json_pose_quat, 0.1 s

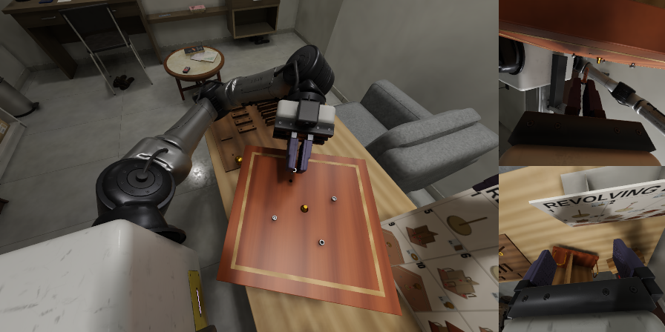R 627 4 300, 0 0 -100, 0 -100 0, 94. L 311 191 325, -46 -80 -38, 87 -50 0, 8. Base. Head 71 58. Camera 183 65 576, 17 50 -85, 95 -33 0
{"right": {"position": [0.627, 0.004, 0.300], "rotation": [0.000, 1.000, 0.000, 0.000], "gripper": 0.094}, "left": {"position": [0.311, 0.191, 0.325], "rotation": [0.278, 0.718, 0.415, -0.485], "gripper": 0.008}, "base": [0.000, 0.000, 0.000], "head": [1.239, 1.009]}

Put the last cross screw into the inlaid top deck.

{"right": {"position": [0.627, 0.005, 0.300]}, "left": {"position": [0.312, 0.186, 0.313], "rotation": [0.296, 0.700, 0.407, -0.507], "gripper": 0.000}}
